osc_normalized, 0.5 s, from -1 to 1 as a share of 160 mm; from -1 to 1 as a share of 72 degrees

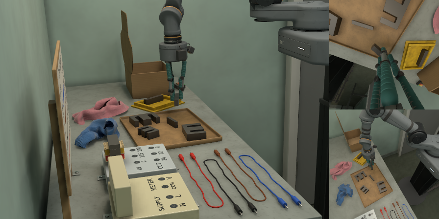R 472 -240 82, 0 0 -100, 96 -27 0, 25. Camera 809 1336 537, -17 -94 -30, -98 20 -5

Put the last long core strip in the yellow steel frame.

[0.131, -0.753, 0.006, -0.002, -0.001, -0.481, 0.78]
